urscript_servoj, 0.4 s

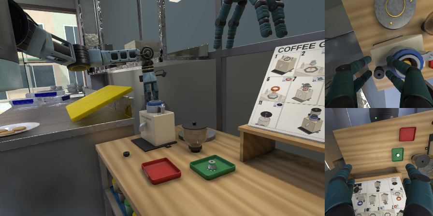R joints 98 12 -74 57 -93 109 136, 564 -78 389, 0 0 -100, 0 100 0, 112, tips 19 -66 131, 19 66 131, -19 66 131, -19 -66 131. L joints 63 62 -55 66 -105 90 -99, 537 496 206, 8 -1 -100, -15 -99 -1, 31, tips 19 23 131, 19 -24 131, -19 -23 131, -19 23 131. Torso joints 738. Base. Camera 256 -387 324, 35 92 -18, 93 -36 -6
servoj([1.7161, 0.2066, -1.2958, 0.9928, -1.6183, 1.9031, 2.3685]) # right
rq_move(0) # right
set_thumb([0.019, -0.066, 0.131]) # right
set_index([0.019, 0.066, 0.131]) # right
set_middle([-0.019, 0.066, 0.131]) # right
set_ring([-0.019, -0.066, 0.131]) # right
servoj([1.0991, 1.0760, -0.9601, 1.1463, -1.8405, 1.5624, -1.7282]) # left
rq_move(184) # left
set_thumb([0.019, 0.023, 0.131]) # left
set_index([0.019, -0.024, 0.131]) # left
set_middle([-0.019, -0.023, 0.131]) # left
set_ring([-0.019, 0.023, 0.131]) # left
set_torso([0.738])
set_base([0.000, 0.000, 0.0000])

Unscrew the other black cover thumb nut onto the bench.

servoj([1.0999, 1.0755, -0.9591, 1.1436, -1.8358, 1.5641, -1.7529]) # left
rq_move(205) # left
set_thumb([0.019, 0.018, 0.131]) # left
set_index([0.019, -0.019, 0.131]) # left
set_middle([-0.019, -0.019, 0.131]) # left
set_ring([-0.019, 0.018, 0.131]) # left
set_base([0.000, 0.000, 0.0001])
